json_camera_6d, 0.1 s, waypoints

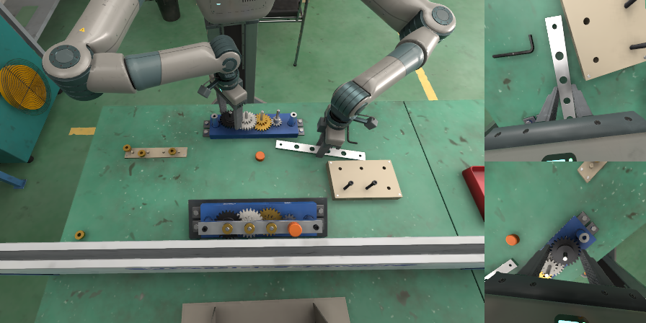R -41 -154 820, 1 44 90, -61 -70 36, 76. L 274 -42 823, 1 44 90, -18 88 -43, 31. Base. Camera 736, -1 -44 -90
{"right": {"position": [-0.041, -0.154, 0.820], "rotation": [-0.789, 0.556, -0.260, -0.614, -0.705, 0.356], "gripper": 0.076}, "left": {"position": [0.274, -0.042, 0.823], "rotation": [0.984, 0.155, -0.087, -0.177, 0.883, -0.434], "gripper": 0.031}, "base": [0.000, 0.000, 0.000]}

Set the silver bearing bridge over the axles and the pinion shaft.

{"right": {"position": [-0.041, -0.160, 0.807], "rotation": [-0.788, 0.556, -0.264, -0.616, -0.707, 0.349], "gripper": 0.096}, "left": {"position": [0.264, -0.055, 0.796], "rotation": [0.984, 0.154, -0.087, -0.177, 0.882, -0.436], "gripper": 0.021}, "base": [0.000, 0.000, 0.000]}
